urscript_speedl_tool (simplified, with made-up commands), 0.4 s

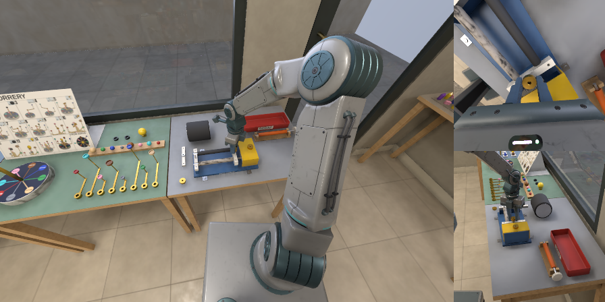R 34 601 490, 0 100 0, 37 0 93, 27. Base. Camera 694, 0 79 62, 100 0 0

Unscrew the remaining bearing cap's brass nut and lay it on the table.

speedl(in_tool([-0.002, 0.000, -0.001, 0.00, 0.01, -2.24]), a=5)
rq_move(254)
set_base([0.000, 0.000, 0.000])
